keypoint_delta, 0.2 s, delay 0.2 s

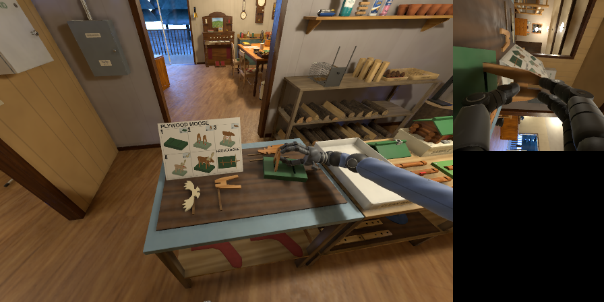R 290 566 623, -99 -1 13, 1 -100 0, 35, tips 0 -29 176, 15 29 178, -15 29 178. Base. Head 9 41. Camera 699, 0 66 75, 100 1 0

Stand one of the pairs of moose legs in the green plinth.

R501509499500487499499517500t500524490i500479493m500479493 B500500500 E499500
